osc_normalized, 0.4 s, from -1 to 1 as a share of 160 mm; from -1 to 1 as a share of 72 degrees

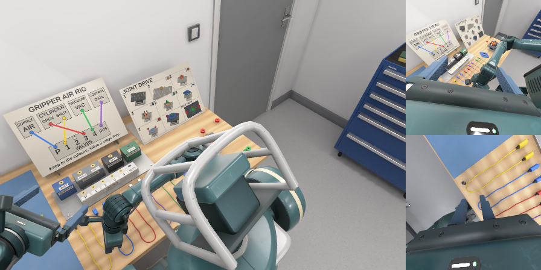R 340 196 937, 11 31 -94, 94 -33 0, 30. L 317 239 1285, 57 -70 -43, -81 -54 -21, 110. Base. Camera -121 200 1818, 53 -46 -71, -64 -77 2

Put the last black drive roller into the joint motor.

[0.000, 0.000, 0.000, 0.000, 0.000, 0.000, 0.46, 0.000, 0.000, 0.000, 0.000, 0.000, 0.000, -1.00, -0.010, 0.159, 0.000]
